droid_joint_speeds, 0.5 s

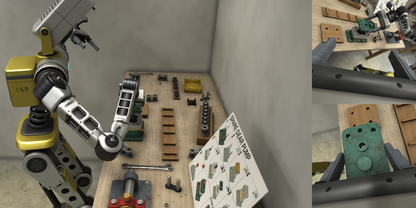R joints 47 39 -50 124 -108 71 -7, 388 -20 158, 17 66 -73, 97 -25 0, 81. L joints -23 50 85 143 -47 92 14, 221 272 349, 54 -70 -47, -59 -71 37, 110. Torso joints 422. Base. Camera 169 -1272 826, 23 85 -47, 97 -24 2

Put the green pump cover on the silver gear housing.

[-0.05, 0.01, -0.02, -0.01, -0.03, -0.04, -0.03, 0.35, 0.00, 0.00, 0.00, 0.00, 0.00, 0.00, 0.00, 0.00, 0.000, 0.000, 0.000, 0.000]
